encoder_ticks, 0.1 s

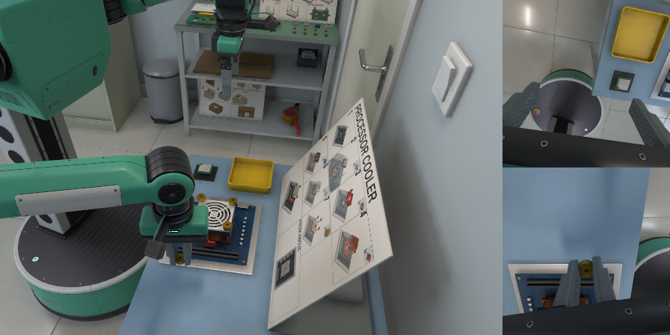R joints 94 50 -98 88 -88 86 -77, 650 -336 79, 0 -1 -100, -91 -42 0, 16. L joints 107 30 -92 100 106 -94 85, 560 94 225, 0 0 -100, 26 -97 0, 110. Torso joints 520. Camera 909 -685 675, -26 71 -66, 93 37 4
3120,2619,936,3053,1049,3021,1172,16,3268,2392,1000,3183,3253,980,3012,110,520

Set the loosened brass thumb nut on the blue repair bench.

3091,2620,925,3045,1030,2986,1477,9,3269,2392,1001,3182,3253,979,3011,110,519
